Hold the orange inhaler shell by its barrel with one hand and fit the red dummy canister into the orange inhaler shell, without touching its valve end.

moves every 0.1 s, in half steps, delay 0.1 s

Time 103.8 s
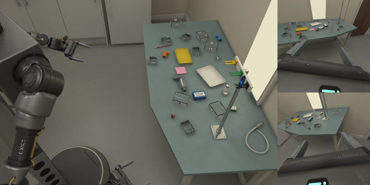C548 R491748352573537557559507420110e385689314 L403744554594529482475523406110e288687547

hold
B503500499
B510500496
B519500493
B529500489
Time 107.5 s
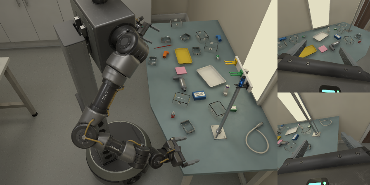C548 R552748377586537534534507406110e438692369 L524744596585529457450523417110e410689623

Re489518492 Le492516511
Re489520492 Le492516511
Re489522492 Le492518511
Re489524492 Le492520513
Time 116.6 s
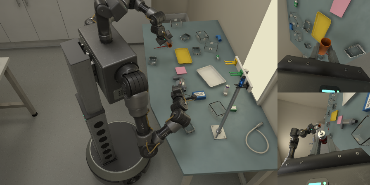C548 R554752495510513599527595485022e506776402 L552763596550583527423556470028e482685623

R523438574526490567500e563504577 L515464419462474470500
R521442574524488564500e555500579 L517470420460476472500
R521444576522484564500e550498583 L516474422458476473500
R521450576522482566500 L518478424455476475500
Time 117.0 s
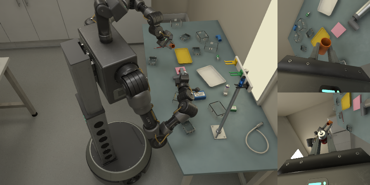C548 R558740510500498600483599502022e517776417 L555756580562577516442558442028e484686622

R521454576520480566500 L518480426455476475500
R521460574518478566500 L519484428455478477500
R517464571515474563500 L519486430453480479500
R516470569513472563500 L522488437452482480500
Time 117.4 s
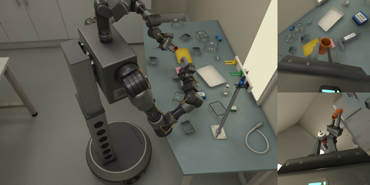C548 R562731525490482598441580508022e525774433 L558753566572569504462544419028e486692621

R514472567513470563500 L521490441450482480500e485556504
R513478563511468562500e532478556 L522492449450484482500e476562508
R511482558509466560500e533476550 L523492457450486484500
R510488554507464558500 L525492467457488487500
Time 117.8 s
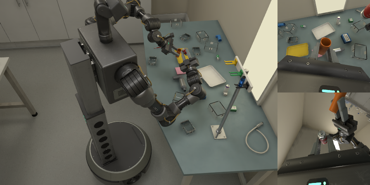C548 R564726538479468592412548497022e531770445 L563751555580559492477518404028e482703621

R506492550507460558500 L526494476467492489500
R501498545505458557500e532470543 L518498487481496493500
R500502538502458551500e534468530
R497506530501470535500e527476520
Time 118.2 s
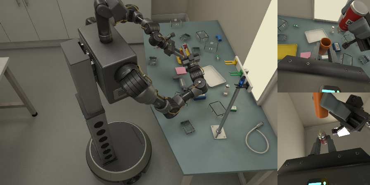C548 R565725548470454584405511473022e537764454 L567750551584552485483500402028e480711621

R497510520499484518500e514486516
R496508514e503494509
R499504508
hold
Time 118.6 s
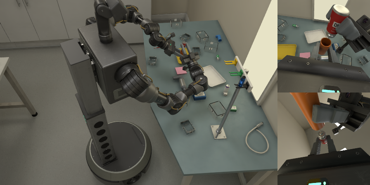C548 R565726552468450580407500462022e539762457 L567750551584552485483500402028e480711621

hold
hold
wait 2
R498512500
R498524500
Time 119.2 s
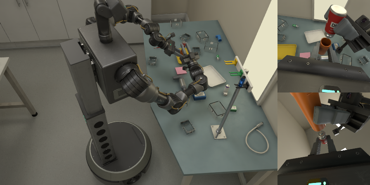C548 R565727552468451581407500463022e539762457 L567750551584552485482500402028e480711621

R498530500500500502500
R500528498
R500528498
R500526500
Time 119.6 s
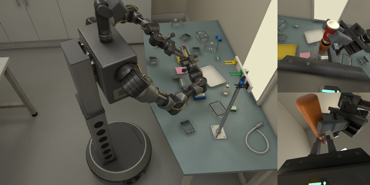C548 R565733552468450581407499463022e539762455 L567750551584552485482500402028e480711621

R500522500
R500514500
R500510500
hold
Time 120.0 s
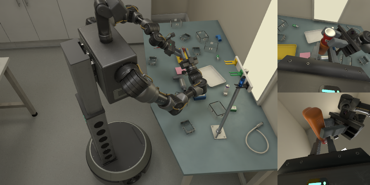C548 R565736552468450581407499463022e540762455 L567750551584552485482500402028e480711621

hold
R500500500
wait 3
R498500500500500500510
hold
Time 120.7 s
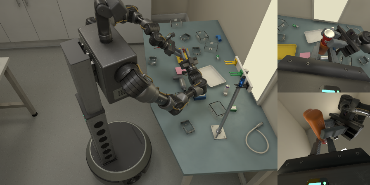C548 R565736552468450581407499463022e540762455 L567750551584552485482500402028e480711621

hold
hold
R500500502489500494500
R499498504472500488500
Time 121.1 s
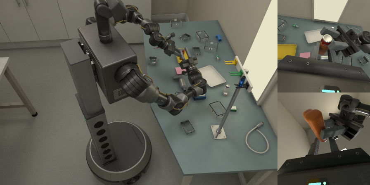C548 R565737552467453582407499463032e540762454 L567750551584552485482500402028e480711621

R499498504456498483500
R497498504450498482500
R497500504452498482500e543474470
R497500504458500483500
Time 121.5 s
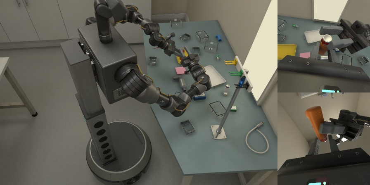C548 R564736553463484591408499462032e545759450 L567750551584552485482500402028e480711621

R500500502468500487500e544470476
R500500500479500491500
R500500500490500496468e520484487
hold
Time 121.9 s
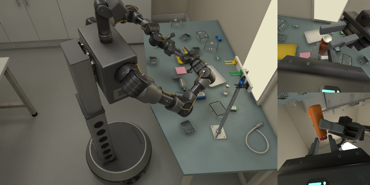C548 R564736553462501593407499462032e552755446 L567750551584552485482500402028e480711621

R500500500
hold
hold
hold
R500502500
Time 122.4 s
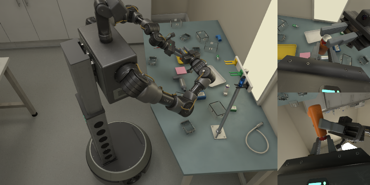C548 R565736553462501593407498462022e552754446 L567750551584552485482500402028e480711621

R500510500
R500516500
R500524498
R498526498
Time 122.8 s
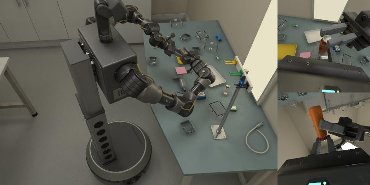C548 R565738553462500593408498462022e551755446 L567751551584553485483500402028e480711621

R498530498
R498526500
R500522500
R500514500
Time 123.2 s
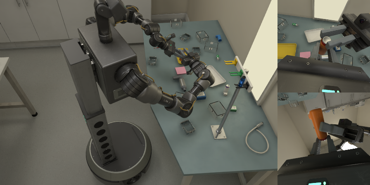C548 R565740553462499592408499462022e551756445 L567752551583553485483500402028e480711621

R498502500
R498492500494500497500
R498488500
R498490500
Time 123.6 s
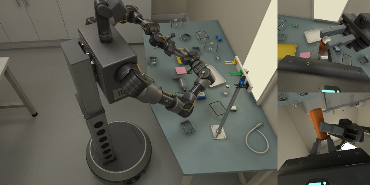C548 R565738553462501593407499462022e552755445 L567750551584552485483500402028e480711621

hold
hold
R500498500
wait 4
R500496500
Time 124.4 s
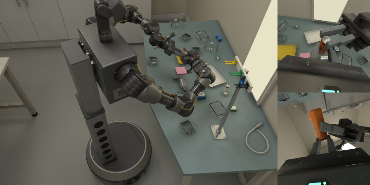C548 R564738553462502592408499462022e552754446 L567750551584552485482500402028e479711621

hold
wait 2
R500498498502500500514
hold
hold
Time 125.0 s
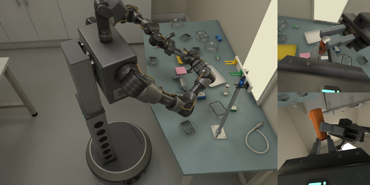C548 R564737553462501592408499462022e552754446 L567749551584551485482500402028e479711621

hold
hold
hold
R504496490
R510486475
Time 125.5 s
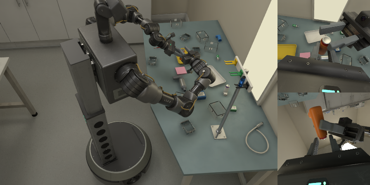C548 R565737553462501592408499462036e552754445 L567750551584552485482500402028e480711621

R517478456 L497504506514502504500
R524474439e522488449 L496514516535510509500
R527476433e526484439 L491520529554516515500
R526480439 L489524545564520520500
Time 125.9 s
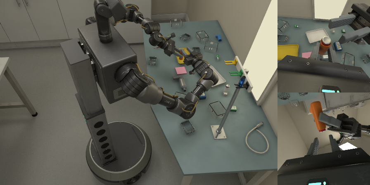C548 R568733544462501593407499462036e556752436 L567752553582557489478513403028e484705620

R517486458 L485524556563522522500
L481524570563524526500
R501498496 L478526580560526528500
L477526583558526529500
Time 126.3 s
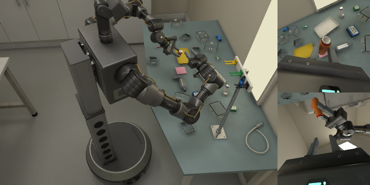C548 R571731537462501593407499462036e557751432 L563757564572570504459547421028e489693618

L476530589556528533500
L476534591553530535500e502466502
L475538595551532536500
L473540597549534538500
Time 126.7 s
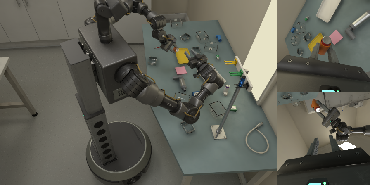C548 R571731537462501592408499462036e557751432 L559763581557580520434559453028e489687618

L473546597544534541500
L473550593542534543500
L474558589540536545500
L475562583537538546500
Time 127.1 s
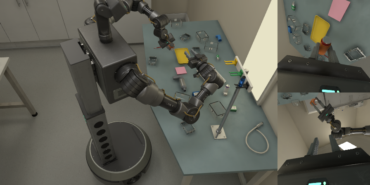C548 R571731537462501592407499462036e557751432 L554772600540585533412546488028e489687618

L476570577535538548500
L477576569533536550500
L479584559527532545500
L484590548519526537500
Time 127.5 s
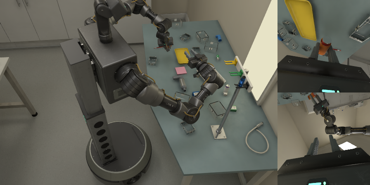C548 R571731537462501593407499462036e557751432 L549787615521587545403514519028e494693613

L489586535510518524500
L493574521
L496556510
L499542504
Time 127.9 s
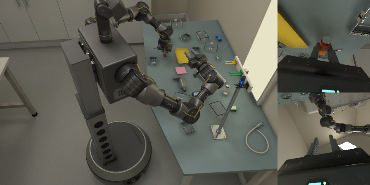C548 R571731537462501593407499462036e557751432 L547803622513586549404498529028e497703609

L500528500
L500520500
L500514498
L500506500
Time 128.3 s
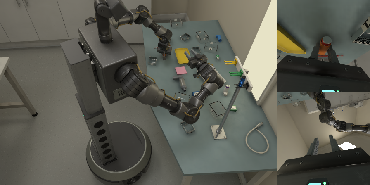C548 R571731537462501592408499462036e557751432 L547808622514586549404499529028e497707608

hold
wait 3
R500502500
hold
hold
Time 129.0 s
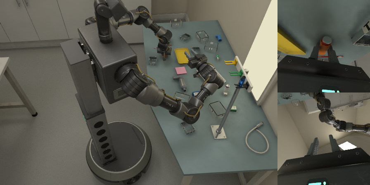C548 R571731537462501592408499462036e557751432 L547809622514586549404499529028e497707608

hold
L500500500500500500525
hold
hold
hold
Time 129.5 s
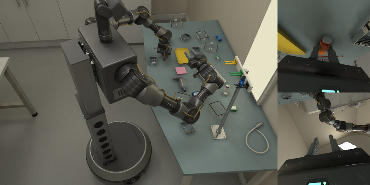C548 R571731537462501592408499462036e557751432 L547809622514586549404499529042e497707607

hold
hold
L498498500
L497484493
L496466487
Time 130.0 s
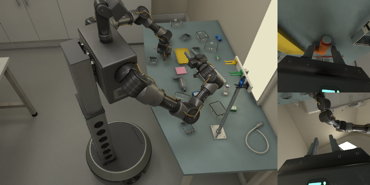C548 R571731537462501592408499462036e557751432 L547809622514586549404499529053e497706608

L495444479
L492430472
L493414469
L491412468
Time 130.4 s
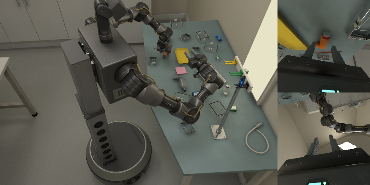C548 R571731537462501592408499462036e557751432 L546797618514586549404499529053e497697610

L492418472e509432495
Re498500500 L491436478e514434488
L496460487
hold
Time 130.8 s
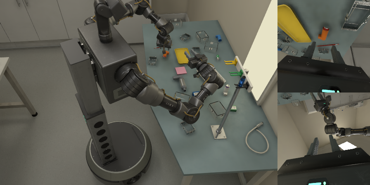C548 R571731537462501592408499462036e557751432 L544782613514586549404499529053e498685609

L500498500
R500500502
hold
hold
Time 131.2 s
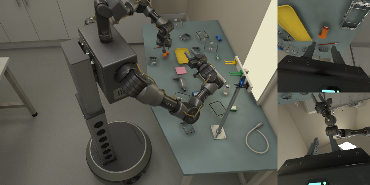C548 R571731537462501592408499462036e557751432 L544782612514586549404499529053e498685609

hold
hold
hold
hold
